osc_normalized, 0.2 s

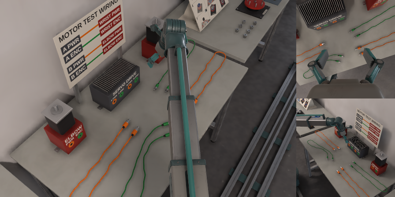R 597 -648 309, 32 -13 -94, -30 -95 3, 96. Base. Camera 111 112 1152, 37 -51 -77, -81 -58 0

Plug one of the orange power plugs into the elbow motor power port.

[-0.001, 0.018, -0.013, -0.012, 0.017, 0.028, -1.00, 0.000, 0.000, 0.000]
